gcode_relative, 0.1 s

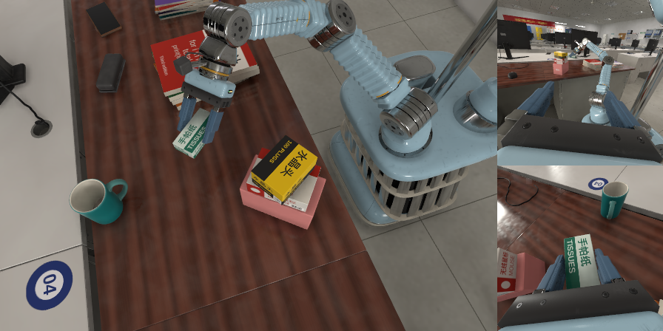R 49 -791 137, 49 -55 -68, -74 -67 0, 55. L 361 50 229, -44 -89 -8, -88 45 -12, 94. Camera 438 -762 703, -43 9 -90, 30 95 -6

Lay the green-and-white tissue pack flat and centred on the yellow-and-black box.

T1 G91 G1 X11.7 Y9.6 Z16.4 A0.0 B0.1 C-0.9 S52.7
